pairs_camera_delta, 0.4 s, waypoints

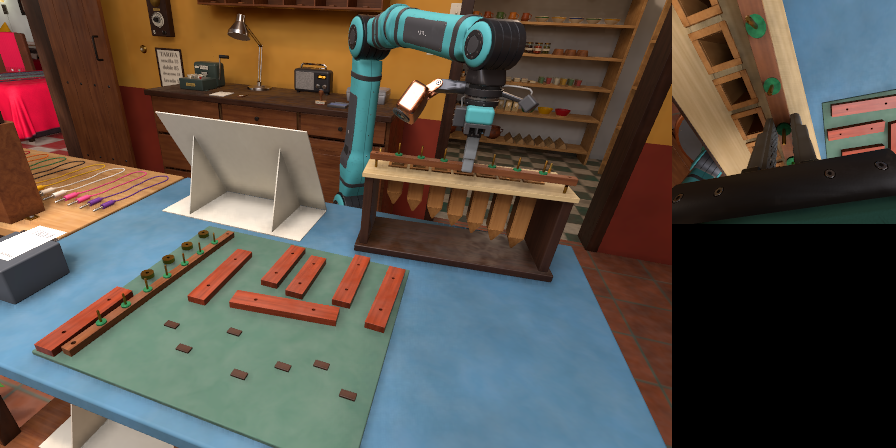R 275 -125 765, -4 88 47, -29 44 -85, 17. Base. Camera 1248, 4 -88 -47

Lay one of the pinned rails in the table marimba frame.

position x=+0 y=+10 z=+5 rotation rx=+0.0 ry=-0.4 rz=-0.1 grip=-7 | base forward=+1 left=-1 turn_left=+0.0
